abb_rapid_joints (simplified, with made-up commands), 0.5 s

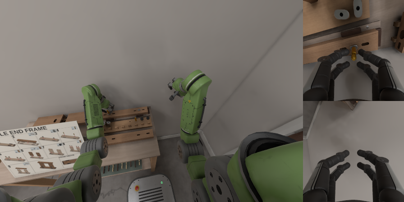R joints 5 -9 62 104 121 147 78, 539 -236 1176, 70 -6 -71, 58 63 52, 18, tips 18 -17 146, 18 17 146, -18 17 147, -18 -17 147. L joints 6 25 20 73 135 134 20, 633 237 941, 20 -6 -98, 28 96 0, 20, tips 19 18 146, 18 -18 146, -18 -17 146, -18 17 146. Torso joints 741. Base. Camera 111 -13 1585, 65 -11 -75, -17 -98 0
T_ROB_R: MoveAbsJ [4.9,-8.8,61.6,104.4,120.5,147.3,77.7], v10, fine, tool0;
T_ROB_R: g_MoveTo 18.3;
T_ROB_R: Set_thumb [18.4,-17.2,146.5];
T_ROB_R: Set_index [18.4,17.1,146.5];
T_ROB_R: Set_middle [-18.4,16.9,146.6];
T_ROB_R: Set_ring [-18.4,-16.9,146.9];
T_ROB_L: MoveAbsJ [6.2,24.9,19.7,72.7,134.9,134.3,19.6], v10, fine, tool0;
T_ROB_L: g_MoveTo 20.3;
T_ROB_L: Set_thumb [18.9,18.5,146.1];
T_ROB_L: Set_index [18.4,-17.9,146.1];
T_ROB_L: Set_middle [-18.4,-16.8,145.9];
T_ROB_L: Set_ring [-18.4,16.8,145.9];
Set_torso [741.0];
Set_base [0.0,0.0,0.0];

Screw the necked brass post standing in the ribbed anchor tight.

T_ROB_R: g_MoveTo 18.4;
T_ROB_R: Set_thumb [18.4,-16.5,147.0];
T_ROB_R: Set_index [18.4,16.9,147.0];
T_ROB_R: Set_middle [-18.4,16.6,147.0];
T_ROB_R: Set_ring [-18.4,-17.2,147.1];
T_ROB_L: MoveAbsJ [1.9,28.5,15.1,73.2,118.2,138.3,80.1], v40, fine, tool0;
T_ROB_L: g_MoveTo 20.6;
T_ROB_L: Set_thumb [18.9,18.7,145.5];
T_ROB_L: Set_index [18.4,-18.1,146.1];
T_ROB_L: Set_middle [-18.4,-17.9,146.6];
T_ROB_L: Set_ring [-18.4,17.9,146.5];
Set_base [0.1,0.1,0.0];
